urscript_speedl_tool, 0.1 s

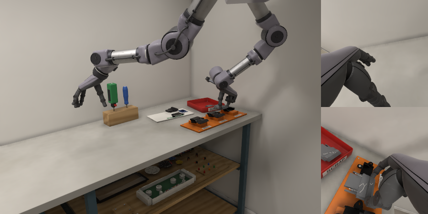R 353 429 1404, -8 99 10, 86 2 51, 30, tips 14 14 124, 23 73 125, 5 44 63, -12 42 56, -28 40 52. L -309 302 1079, 0 100 0, 98 0 -19, 96, tips 15 12 123, 26 -105 124, 5 -106 125, -16 -106 122, -40 -102 103. Base. Camera 1298, -1 29 96, 100 3 0

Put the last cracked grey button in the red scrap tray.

speedl(in_tool([0.060, -0.169, 0.010, -0.01, -0.09, 0.00]), a=5) # right
rq_move(215) # right
set_thumb([0.000, 0.000, 0.000]) # right
set_index([0.000, 0.000, 0.000]) # right
set_middle([0.000, 0.000, 0.000]) # right
set_ring([0.000, 0.000, 0.000]) # right
set_little([0.000, 0.000, 0.000]) # right
speedl(in_tool([0.000, 0.000, 0.000, 0.00, 0.00, 0.00]), a=5) # left
rq_move(0) # left
set_thumb([0.000, 0.000, 0.000]) # left
set_index([0.000, 0.000, 0.000]) # left
set_middle([0.000, 0.000, 0.000]) # left
set_ring([0.000, 0.000, 0.000]) # left
set_little([0.000, 0.000, 0.000]) # left
set_base([0.000, 0.000, 0.00])
